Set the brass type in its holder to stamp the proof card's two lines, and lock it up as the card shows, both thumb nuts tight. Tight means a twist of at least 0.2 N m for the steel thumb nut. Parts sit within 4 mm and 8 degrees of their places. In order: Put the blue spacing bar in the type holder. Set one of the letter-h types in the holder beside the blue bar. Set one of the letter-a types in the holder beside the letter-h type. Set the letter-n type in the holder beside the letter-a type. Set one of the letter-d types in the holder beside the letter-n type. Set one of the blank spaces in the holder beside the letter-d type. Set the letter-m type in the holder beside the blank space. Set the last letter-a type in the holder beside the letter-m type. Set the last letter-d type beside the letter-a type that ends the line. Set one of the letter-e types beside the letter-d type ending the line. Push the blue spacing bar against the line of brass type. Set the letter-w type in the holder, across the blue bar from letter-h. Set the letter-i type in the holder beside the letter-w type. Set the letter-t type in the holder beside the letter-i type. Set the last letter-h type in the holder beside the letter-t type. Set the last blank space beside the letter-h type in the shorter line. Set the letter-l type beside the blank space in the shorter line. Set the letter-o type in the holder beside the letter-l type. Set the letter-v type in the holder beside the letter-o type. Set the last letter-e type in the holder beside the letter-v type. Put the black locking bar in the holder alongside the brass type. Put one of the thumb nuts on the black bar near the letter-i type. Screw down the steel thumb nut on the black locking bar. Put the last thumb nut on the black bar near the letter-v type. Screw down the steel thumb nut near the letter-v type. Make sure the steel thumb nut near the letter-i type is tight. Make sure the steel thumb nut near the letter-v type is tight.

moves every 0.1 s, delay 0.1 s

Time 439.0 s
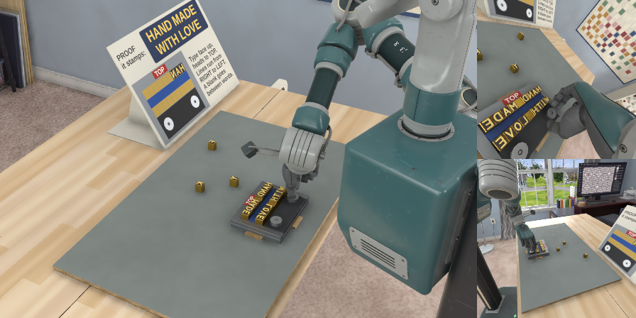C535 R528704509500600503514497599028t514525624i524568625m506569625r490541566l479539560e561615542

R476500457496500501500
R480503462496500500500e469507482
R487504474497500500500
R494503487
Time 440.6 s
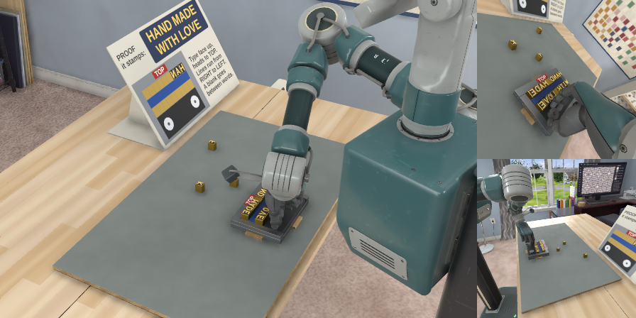C535 R519709492498600498514502599020t515528624i524563626m506565625r490540566l479539560e544621533

Rt501514496i499494498m500495498r500500499l500501498
R500500498t503528490i498488495m499489495r500500497l500500497
R500500498500501500500t504536484i497483493m499484492
R500500498500509500500t504534485r500500497l501500497
R500500498500517500500t504534485i497483493m500483492r500500497
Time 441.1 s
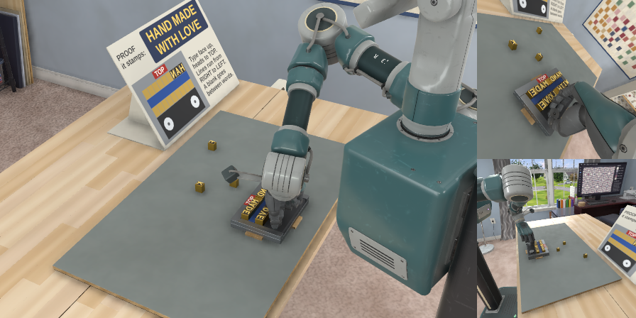C535 R519709492498600498514502599016t515531624i524560625m506563625r490540564l479539557e544621533

R500500498500520500500l501501497
R500500498500520500500r500500497
R499500498500518500500t506527489i496488495m498486494r500500497l500500498
R500500498500516500500t508524491i496490496m498487494l500500498
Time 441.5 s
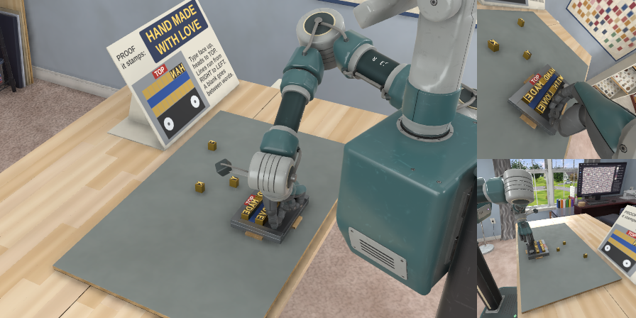C535 R519709492498600498539502592015t512532624i526559625m508564625r490540561l479540554e543624533

R500500498500514500500t510527490i496488496m498485494r500501497
R501500498499513500500t512530487i496486494m499483492l500501498
R501500498499513500500t513533485i496484493m499481491
R501500498500513500500r499501499l500501499
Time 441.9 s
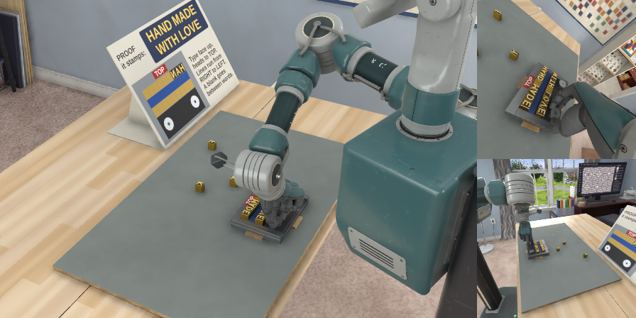C535 R518709492497600499556502583014t509533623i525559625m506564625r491540557l479540552e543627533

R501500498500512500500t514533485l500501499
R501500498500511500500t515533485r499502499
R501500498500510500500
R501500498500510500500
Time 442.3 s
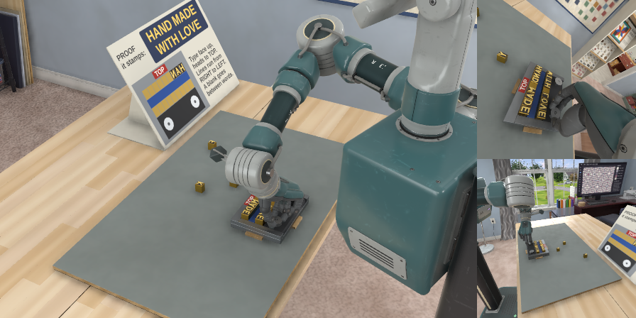C535 R518709492497600499569503572014t509533623i525559625m505564625r490542556l478541551e544628534

R501500498499510500500t517533484i495484493
R501500498499511500500
R501500498500511500500
R501500497500511500500
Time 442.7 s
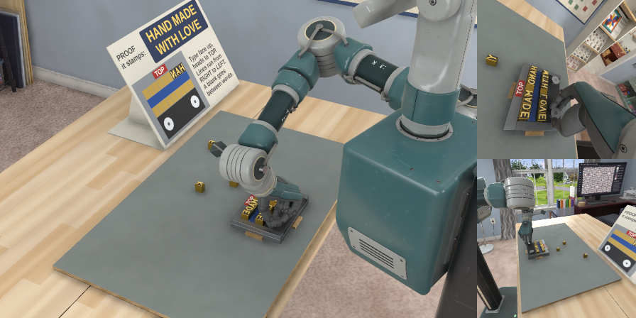C535 R518709493497600499578503562014t509533623i524559625m504564625r490542556l478541551e544629534

R501500497500510500500t519534484i497483493
R501500497499508500500
R501500497499506500500
R501500497500502500500t520533484i495483493
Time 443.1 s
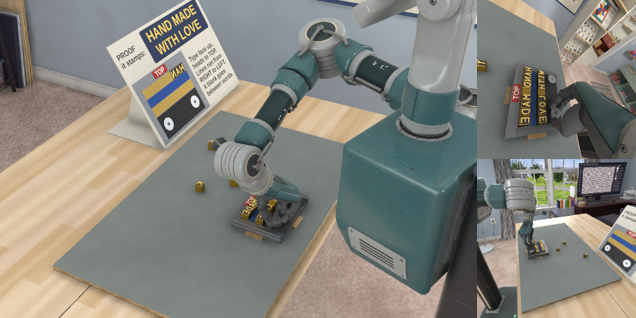C535 R518709493497600500585503553014t509533623i525559625m505564625r490542556l478541551e545630535

R502500498500491500500
R503500498500482500500t515526490i496486495m501485494
R503500498500486500500t506509498i500495498m501495498
R503500498500494499500t498500499i502499499m500501500
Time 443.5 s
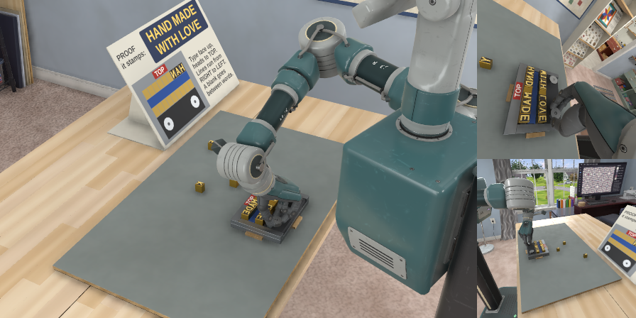C535 R518709493497600499579503562015t510532623i523560625m505564625r490542556l478541551e545629535

R502500499t497500499i501500499m499502500
Rt498499499i500501500m499503500
Rt499499500i500502500m500503500
Rt500495500i500506500m500505500r500499501l500499501
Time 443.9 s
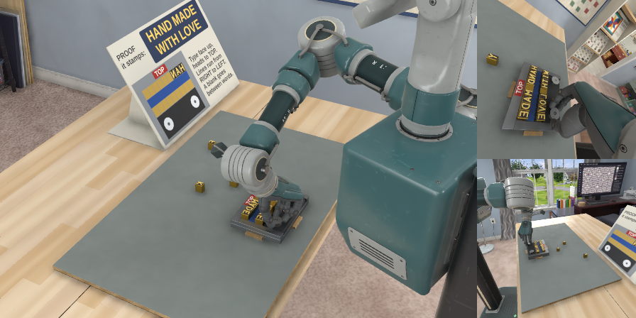C535 R519709493497600499575503566019t509529623i526561625m504565625r490542556l478541551e544629534

Rt504495500i500507500m501503500r500497503l501497503
Rt505496501i498507501m501501501r500498506l500498505
Rt505499501i498503501
R499500499500497500500m501499500r500500503l500500503
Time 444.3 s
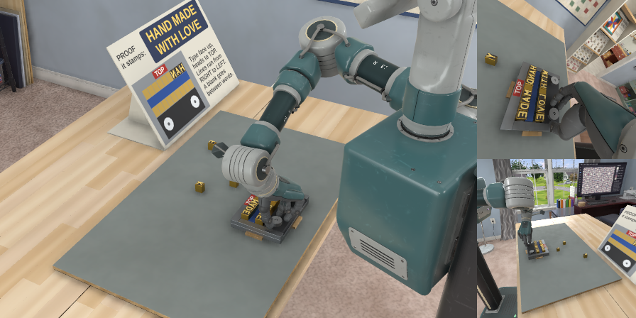C535 R519709493498600499575503566029t512525623i526568625m505570625r490540559l479539553e545629534

R500499499500480500500r500500502l500501503
R500498498500462500500r500500502
R500498498501452500500r500500502l501500502e498481497
R500499498501453500500r500500502
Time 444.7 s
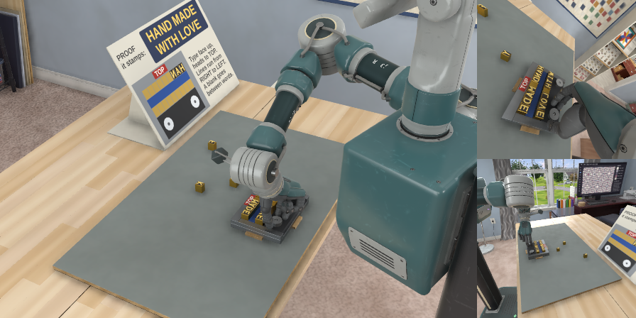C535 R519709493498600498556503583029t514525624i524569626m506568625r490540563l478540557e544627534

R500499498501469500500r500500502l501500501
R500500498500487500500r500500502l500500501
Rl500500501
hold
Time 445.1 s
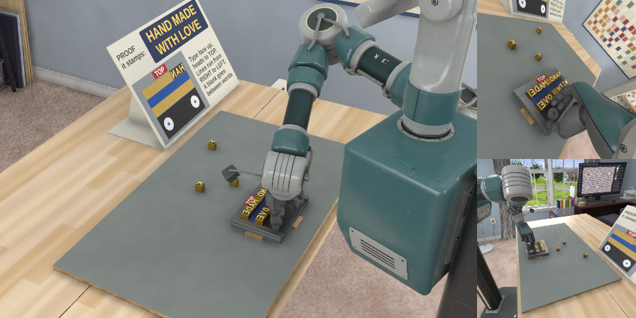C535 R519708492499600498513502599029t514525624i524569626m506568625r490540565l479539559e544622533

hold
hold
Rt501503500i500496500m500498500
Rt501505500i500494500m500496500
Ri500494500m500496500
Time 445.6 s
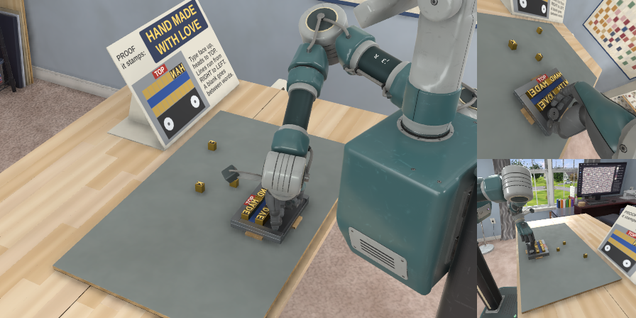C535 R519708492499600498513502599026t515526624i524567626m506568625r490540566l478539560e544622533

R500500499t500501500i500494500m500495500
Rt500499500i500498500m500495500
Rm500495500
Rt501507498i499495498m500498499
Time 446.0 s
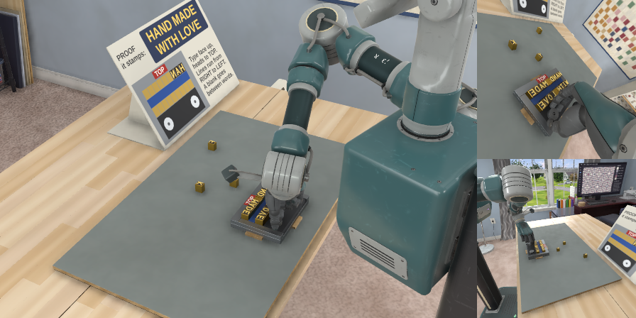C535 R519708493499600498514502599021t515526625i524562626m506563625r490540566l478539560e544622533

Rt502520495i498489497m500494497r500501498l501500498
Rt502525492i498487496m500492496r500500497
Rm500491496l501500497
R500500498500502500500t503524492i498486495m499490496r500500497
R499501498500509500500t503525492m499489495r500500497l501500497
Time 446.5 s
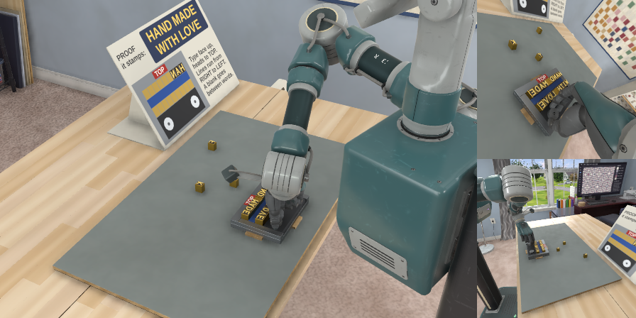C535 R519709492499600498514502599017t515529624i524561626m507562625r490540563l479539557e544622533

R499501497500516500500
R499501497500520500500t504526491i497485495m500488495r500500497l500500498
R499501497500520500500t505528489i496484494m500486494l500500498
R500501498500518500500t505530487i496483493m499483492r500501497l500500498
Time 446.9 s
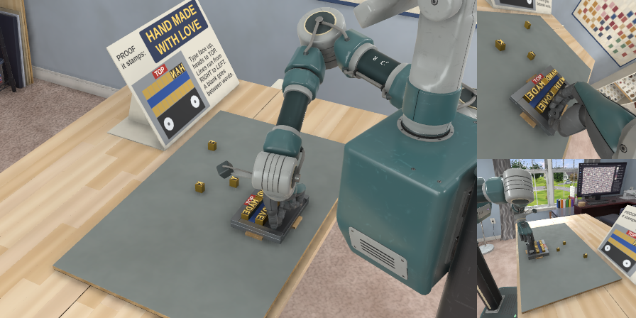C535 R519709492498600498528502596016t514530624i525561626m506563625r490540561l479539555e543624533

R500501497499516500500t506530487l500501498
R501501497499514500500r500501498
R501501497499513500500i497485494l500501499
R501501497500513500500
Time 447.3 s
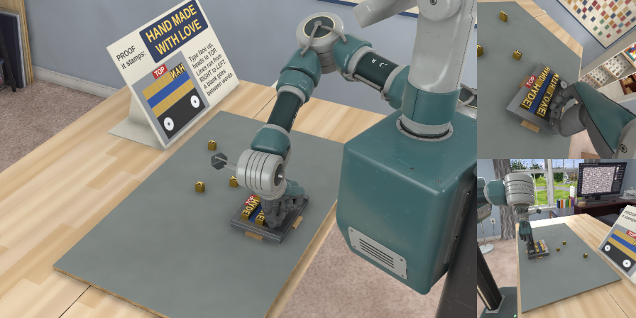C535 R518709493498600499553502585015t511532624i524558625m506564625r490541558l479540552e543627533

R502500497500513500500t510529488m499481491r500501499l500501499
R502501496500512500500
R501501496499511500500t512529488m499480491l500501499
R501500496499511500500t513530488i496487495r499502499
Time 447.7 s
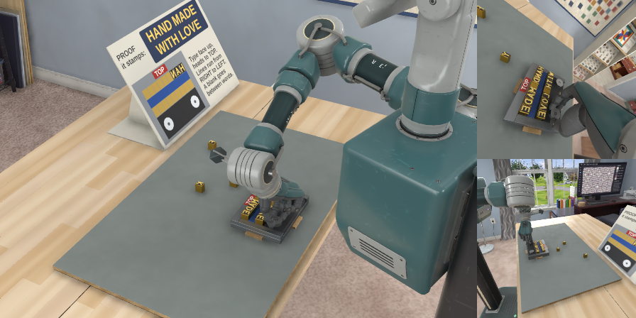C535 R518709493497600499566502575014t510532623i525557625m507565626r490542556l478541551e544628534

R501500497499511501500
R501501497499511501500
R501501496499511500500t515530488m497478490
R502501496500511500500
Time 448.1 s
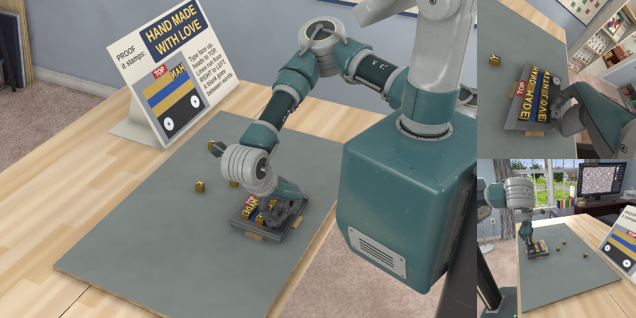C535 R518709493497600499575503566014t509532623i524557625m508566626r490543556l478542551e545629534

R502501496500510500500
R502501496499510500500t517530487m501480490
R502501496499509500500
hold
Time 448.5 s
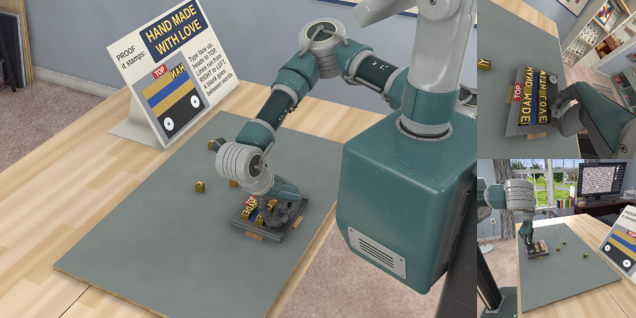C535 R518709493496600500584503555013t509532623i524557625m503564626r490543556l478542551e545630535

R502501496500501499500
R503500495499491499500t503526489i497487495m502477489
R501499494499482500500t496511495i498488495m502484494
R500499494500485500500t494504499i499494497m500491496r500499502l500499501
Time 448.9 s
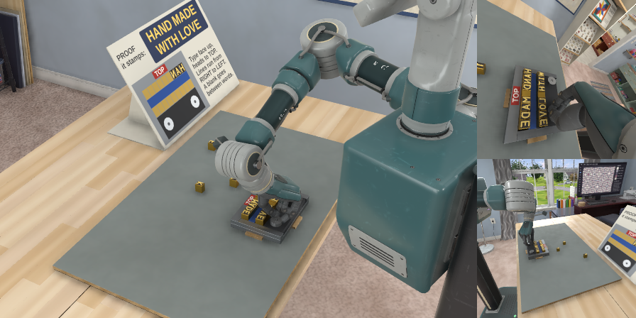C535 R519709494497600500584503555000t527549618i523554624m505560624r490543556l478542551e546630535

Rt492488504i500505500m497499499r500499503l501498505
Rt490477506i501512501m500507501r500498508l500499506
Rt490476507i501512501m500508501r500499505l501498507
Rt488472507m499508501
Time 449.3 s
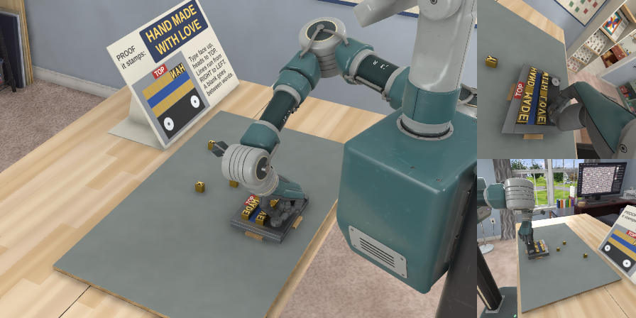C535 R519709494497600500576502565000t528548618i523560625m507563625r490542559l478540555e545629535

R501502496499499500500t486476504m499504500r500500502
Rt489487501m499500500r500500502
Rt497500500m500499500r500500502
Rt501506500r500500502
